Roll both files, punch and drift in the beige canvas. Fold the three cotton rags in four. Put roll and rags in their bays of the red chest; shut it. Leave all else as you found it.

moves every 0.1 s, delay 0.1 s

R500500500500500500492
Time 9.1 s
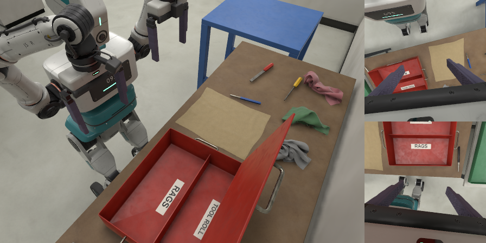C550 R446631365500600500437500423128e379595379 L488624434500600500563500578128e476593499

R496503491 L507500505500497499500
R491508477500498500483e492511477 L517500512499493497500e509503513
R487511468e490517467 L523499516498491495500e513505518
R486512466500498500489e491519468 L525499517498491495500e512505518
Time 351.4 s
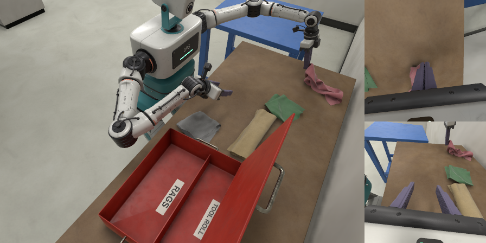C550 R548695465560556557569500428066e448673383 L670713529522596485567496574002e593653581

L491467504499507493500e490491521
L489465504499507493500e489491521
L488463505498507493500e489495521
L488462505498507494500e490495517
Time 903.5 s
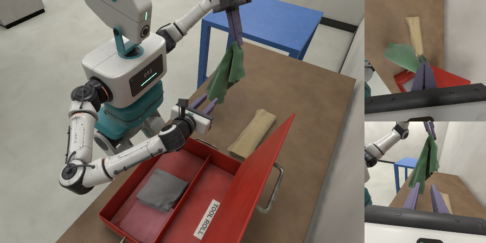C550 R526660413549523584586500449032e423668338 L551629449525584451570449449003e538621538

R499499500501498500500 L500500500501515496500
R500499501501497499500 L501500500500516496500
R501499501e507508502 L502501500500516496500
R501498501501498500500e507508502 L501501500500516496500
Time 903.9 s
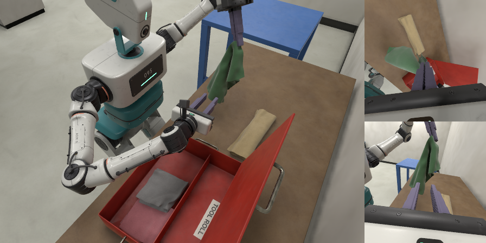C550 R526659413547522585588500452032e425669338 L551629449518583447552446434003e539624539

R499499501501498500500e507506502 L500500500500516496500
R500498501501498500500 L501501500500516496500
R501498502501498500500 L501501500501516496500
R501498502501498499500 L502501500501516496500
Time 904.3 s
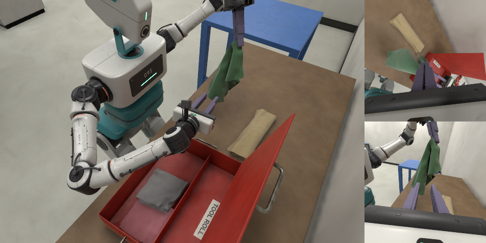C550 R526659414544521587589501455032e427672339 L551629449510582444531444423003e541627539

R500499502500498499500 L501501500500516496500
R501498502500498499500 L501501500500516496500
R501497502501497500500e508505503 L501501500500516495500e502501498
R501498502501497500500e508507503 L501500500500516495500
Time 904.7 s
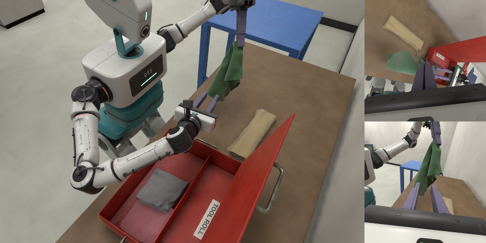C550 R526658415542520589591500458032e430672339 L552630449501582443507443418003e543629538

R501499502e507508503 L501500500500516496500
R501499502501498499500e505505502 L500501500501516496500
R501498502e506501502 L500501501501516496500
R501498502501498500500e506500502 L500501501500516496500
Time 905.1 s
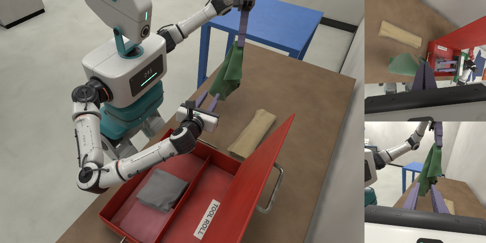C550 R527657415539518590592500461032e433675341 L552630449492583444483444419003e544630536

R501498502501498500500 L500501501500516496500
R501498502501498500500 L500500500500516496500
R501498503500498500500 L499500500500515496500
R501499503 L499501501500509497500
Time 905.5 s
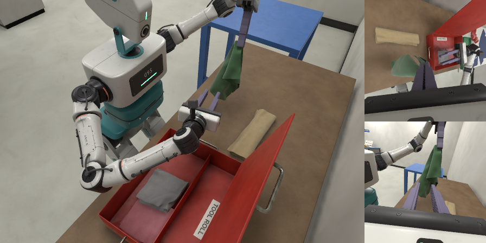C550 R527656416536517592593501464032e435675341 L552630449484583447461446426003e545630532

R502499503
R502498504 L500500500
R503498504
R502498504
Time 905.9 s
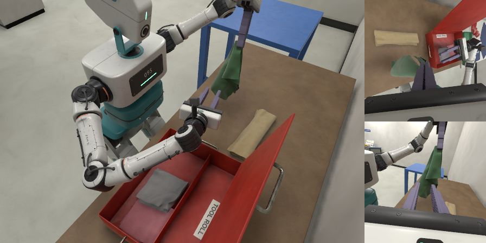C550 R528655418535518592593500464032e437675342 L552630450483584448456446428003e546630531

R502498504
R502499504
R502500503
R501500502
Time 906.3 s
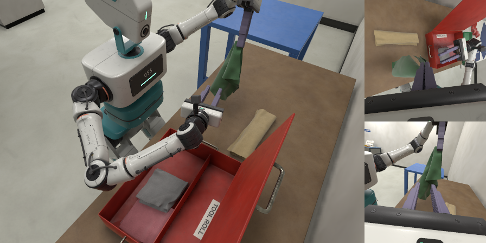C550 R529655420535518592593500464032e438674342 L552630450483584448456446428003e546630531

hold
hold
hold
hold
